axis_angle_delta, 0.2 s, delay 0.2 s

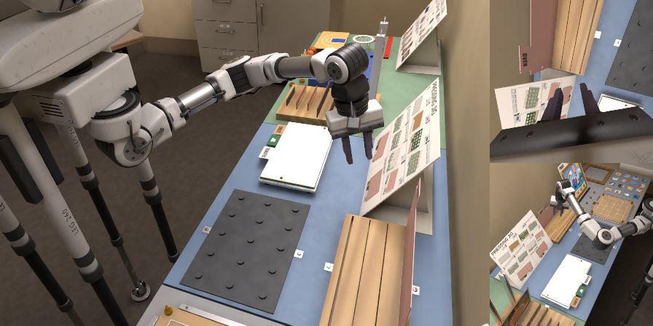R 765 157 252, 22 0 -98, -89 -41 -20, 33. Base. Camera 805 -540 786, -33 70 -63, 93 37 -8

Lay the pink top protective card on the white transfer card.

position: 9.6 -3.0 -0.1; rotation: 0.15 0.37 -0.92 23.7
base: 0.0 0.0 0.0
